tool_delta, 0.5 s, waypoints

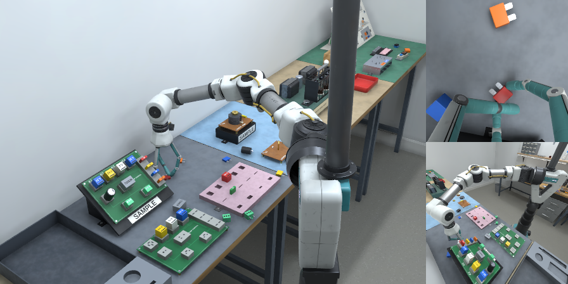R -208 1104 1593, 1 100 0, 60 0 -80, 42, tips 0 32 176, 21 12 200, -22 12 200. Base. Camera 1118, -1 52 86, 100 2 0

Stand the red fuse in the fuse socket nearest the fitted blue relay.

R492502500500500425500t500500500i500500500m500500500
